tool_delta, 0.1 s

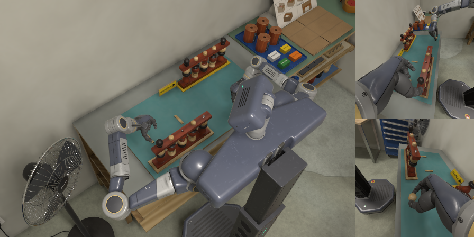R 336 1490 1143, 9 92 -39, -98 0 -22, 10, tips 15 29 124, 16 64 125, 6 44 63, -10 41 57, -22 41 51. L -101 1295 826, 39 91 -11, -28 1 -96, 35, tips 15 -13 124, 15 -82 125, 6 -43 74, -10 -40 66, -21 -39 60. Base. Camera 1650, 1 82 57, 100 -1 0

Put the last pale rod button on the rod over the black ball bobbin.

R526529466498501503490t501513497i501487496m500500500r500502499l500500500 L499500500500500500501t500501500i500500500m500500500r500500500l500500500
